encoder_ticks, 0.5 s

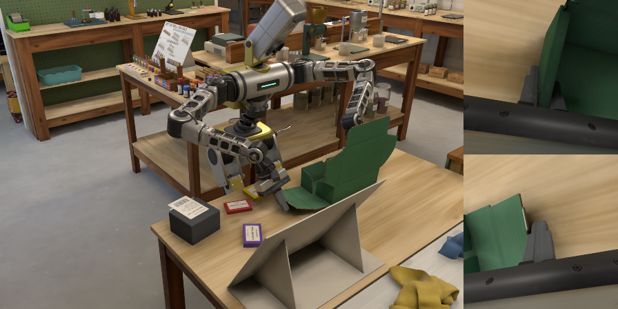R joints 83 60 -96 96 80 -49 41, 545 -272 28, 44 23 -87, 1 -97 -26, 0. L joints 101 29 -120 96 71 -55 77, 544 123 23, 43 -1 -90, 1 -100 2, 9. Torso joints 375. Base. Camera 1436 -1091 842, -74 50 -46, 57 82 -1
2994,2733,960,3135,2961,1486,2519,0,3198,2373,684,3135,2855,1420,2925,9,375,0,0,2048

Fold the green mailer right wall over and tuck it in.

3056,2704,1022,3180,3009,1402,2590,0,3194,2361,676,3136,2832,1411,2944,7,374,0,0,2048
